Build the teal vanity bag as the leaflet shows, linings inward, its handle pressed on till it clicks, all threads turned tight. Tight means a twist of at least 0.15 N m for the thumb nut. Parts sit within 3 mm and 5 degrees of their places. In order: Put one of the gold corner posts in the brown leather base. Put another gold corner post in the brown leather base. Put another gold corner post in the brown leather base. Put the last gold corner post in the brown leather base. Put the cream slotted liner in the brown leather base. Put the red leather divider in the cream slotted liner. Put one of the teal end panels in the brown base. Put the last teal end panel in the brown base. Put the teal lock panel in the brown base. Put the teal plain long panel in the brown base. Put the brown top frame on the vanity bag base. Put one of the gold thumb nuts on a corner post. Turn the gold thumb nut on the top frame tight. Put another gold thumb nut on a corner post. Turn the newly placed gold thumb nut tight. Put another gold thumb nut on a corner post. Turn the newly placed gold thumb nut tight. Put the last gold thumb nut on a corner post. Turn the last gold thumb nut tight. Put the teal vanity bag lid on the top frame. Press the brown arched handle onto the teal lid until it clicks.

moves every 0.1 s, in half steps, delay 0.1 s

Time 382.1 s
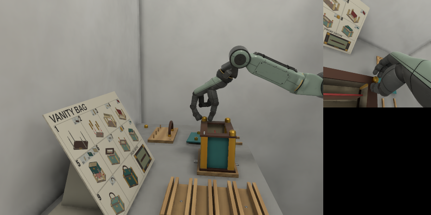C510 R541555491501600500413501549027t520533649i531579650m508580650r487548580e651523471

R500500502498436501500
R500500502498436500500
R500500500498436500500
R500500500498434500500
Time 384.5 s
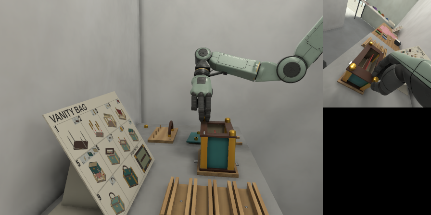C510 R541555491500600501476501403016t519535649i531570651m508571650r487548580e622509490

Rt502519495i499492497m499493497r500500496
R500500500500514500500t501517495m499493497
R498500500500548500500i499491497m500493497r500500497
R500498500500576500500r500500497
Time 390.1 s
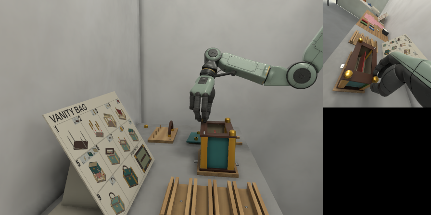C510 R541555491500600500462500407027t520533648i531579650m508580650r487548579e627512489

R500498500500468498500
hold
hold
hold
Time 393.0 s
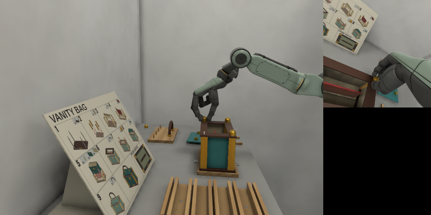C510 R541555491500600499410500544011t519539648i531569650m507571649r487552567e652524472

R500500500500568500500
R500500502500568498500
R500500502500572498500
R500500500500578498500
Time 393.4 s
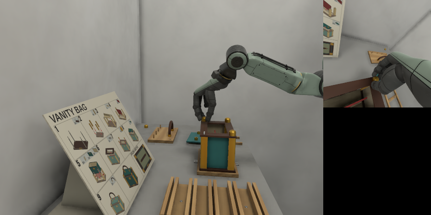C510 R541555491500600499451500587011t519539648i531569650m507570649r487552567e643521468

R500500500500580498500
R500500502500582498500
R500498502500580498500
R502498500500554498500
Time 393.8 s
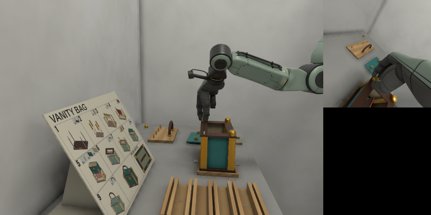C510 R541555491499600500511500599011t519539648i531569650m507571649r487552567e627514466

R502498500500520498500
R501498502498504500500
hold
R502498500t502513496i498493497m500495497
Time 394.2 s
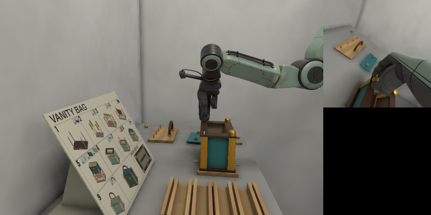C510 R541555491500600500521500598011t519539648i531569650m507571649r487552567e624512465

R502498500500498500500t501506499i499497499m500498499
R502498500500496500500t499500500i500501500m500501500
R502498500500494500500t500499500
R502500500500492500500m500501500
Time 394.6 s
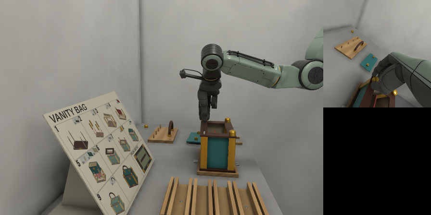C510 R541555491500600500519500598014t519538649i531571650m507572650r487552567e624513465

R500500500500490500500t500500499i500501500m500501500
R500500500500486500500t500498500i500502500m500503500
R500500500500462500500t500494500i500507500m500507500r500499502
R500500500500434500500t500494500i500508500r500497507
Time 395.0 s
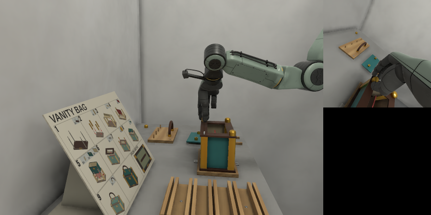C510 R541555491500600500501500600020t519535649i531574650m507575650r487552568e629515466

R502500500500420500500t500497500i499506500r500497508
R504500501500420500500t500501500m501501500r500498508
R502500500500422502500r500499505
R498500500500424502500r500500504
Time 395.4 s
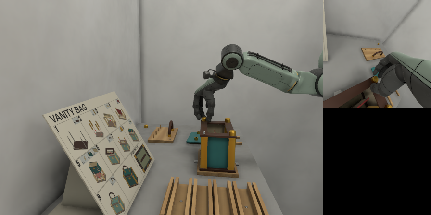C510 R542555491501600500450501587028t519532649i530580650m508579650r487548577e641520468

R500500500500428502500
R500500500500432502500
R500500500498434501500
R500500502498434500500
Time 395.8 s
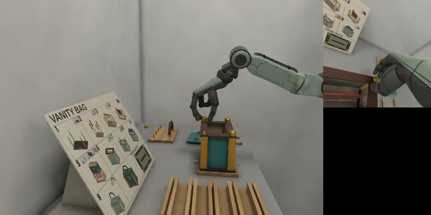C510 R541555491501600500410501543027t519533649i530580650m508579650r487549580e652523472

R500500502500436500500
R500500500500436502500
R500500500498436501500
R500500502498434500500
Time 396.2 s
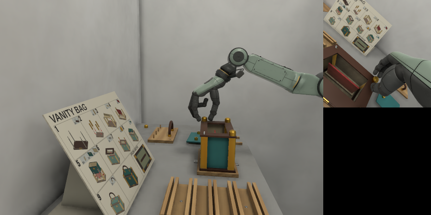C510 R541555491500600501400500494027t519533649i530580650m508579650r487549580e650523476

R500500502498432500500
R500500500498430500500
R500500500500426500500
R500498500500422500500
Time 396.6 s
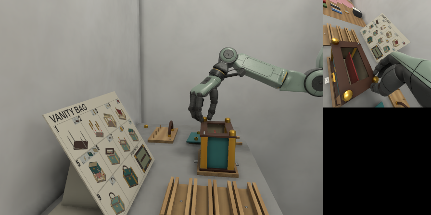C510 R541555491500600501418500443027t519533649i530580650m508579650r487549580e641519482

R500500500499420498500
R500500500499416498500
R500500502500416498500
R500498500500446498500
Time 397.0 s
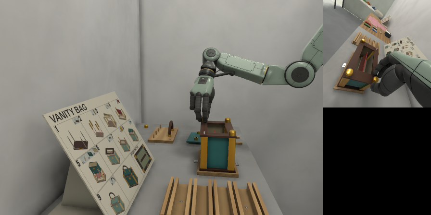C510 R541555491499600501468500405027t519533649i530580650m508579650r487549580e625511489

R500498498499482498500i500499500
hold
hold
Rt500501500i500498500m500499500
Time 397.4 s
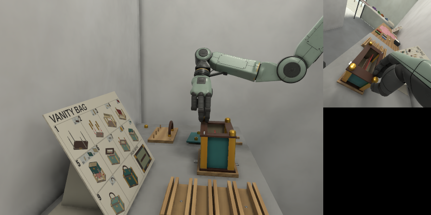C510 R541555491500600500475500403027t519533649i530579650m508579650r487549580e623509490

Rt500505500i500494500m500495500
hold
Rt500504500i500494500m500495500
Rt500499500i500494500m500495500
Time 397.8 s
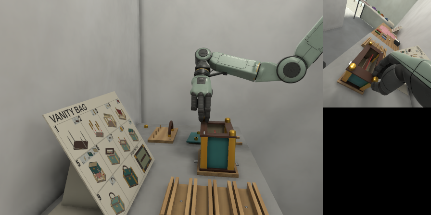C510 R541555491500600500475500403019t519536649i530573650m508575650r487549580e623509490

Ri500494500m500495500
R500500500i500499499m500495500
Rt501505499i500497498m500499499
Rt501512497i499494498m499497498r500500497
